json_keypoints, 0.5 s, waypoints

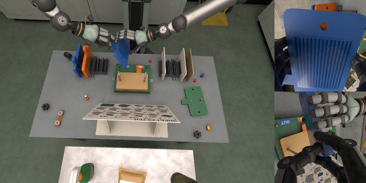R 493 -105 295, -11 76 -64, 0 64 76, 11, tips 0 -5 142, 23 -2 144, 0 23 149, -23 -10 138. L 443 -51 221, 8 -90 -44, 16 44 -88, 105, tips 0 64 146, 23 -59 147, 0 -58 147, -23 -58 147. Base. Camera 987 32 906, -37 1 -93, -4 100 3
{"right": {"points": [506.1, -196.0, 371.5, 492.7, -114.8, 282.9, 492.8, -94.9, 306.4], "thumb": [0.0, -5.4, 141.7], "index": [23.0, -1.7, 144.5], "middle": [0.0, 23.1, 149.2], "ring": [-23.0, -10.1, 138.4]}, "left": {"points": [433.8, 56.7, 273.9, 453.3, -23.1, 166.6, 432.8, -78.4, 276.3], "thumb": [0.0, 63.8, 145.5], "index": [23.0, -58.6, 146.7], "middle": [0.0, -58.4, 146.9], "ring": [-23.0, -58.3, 146.8]}, "base": [0.0, 0.0, 0.000]}

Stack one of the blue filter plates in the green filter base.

{"right": {"points": [505.2, -198.0, 374.5, 491.9, -123.2, 278.0, 492.0, -89.8, 317.9], "thumb": [0.0, -23.4, 143.5], "index": [23.0, 20.0, 145.1], "middle": [0.0, 30.3, 146.6], "ring": [-23.0, 14.4, 144.4]}, "left": {"points": [433.6, 56.6, 273.9, 451.8, -26.8, 173.4, 433.8, -75.2, 269.7], "thumb": [0.0, 47.9, 147.3], "index": [23.0, -49.0, 147.7], "middle": [0.0, -48.8, 147.9], "ring": [-23.0, -49.6, 147.9]}, "base": [0.2, 0.0, 0.000]}
